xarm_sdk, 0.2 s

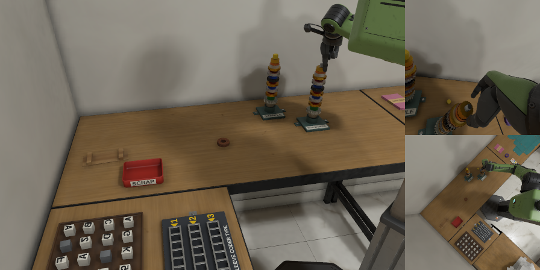R 400 -395 247, 0 -1 -100, 39 -92 1, 26, tips 6 17 124, 15 72 125, 7 44 74, -10 40 66. Base. Camera -160 684 704, 63 -53 -56, -66 -75 -2
arm.set_servo_cartesian([400.4, -394.7, 247.2, 179.5, 0.5, 23.0])
arm.set_gripper_position(232)
arm.move_thumb(6.3, 16.8, 123.9)
arm.move_index(15.5, 72.4, 125.3)
arm.move_middle(6.7, 43.6, 74.0)
arm.move_ring(-9.9, 40.4, 65.9)
base.move(0.0, 0.0, 0.0)

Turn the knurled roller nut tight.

arm.set_servo_cartesian([417.1, -398.6, 248.2, 179.6, 0.1, 23.5])
arm.set_gripper_position(194)
arm.move_thumb(17.3, 21.7, 123.9)
arm.move_index(15.5, 72.9, 125.3)
arm.move_middle(6.6, 43.9, 73.4)
arm.move_ring(-9.9, 40.4, 66.0)
base.move(0.2, 0.0, 0.0)
